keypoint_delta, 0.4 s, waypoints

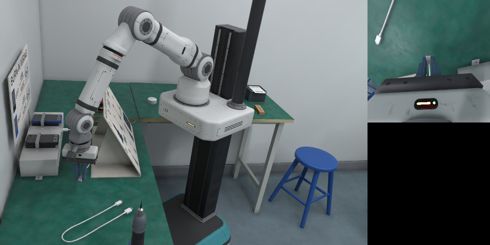R -269 766 1021, 1 100 2, -100 1 -3, 11. Base. Camera 828, 6 44 89, 99 -13 0

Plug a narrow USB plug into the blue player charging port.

R463461521489500496515500515
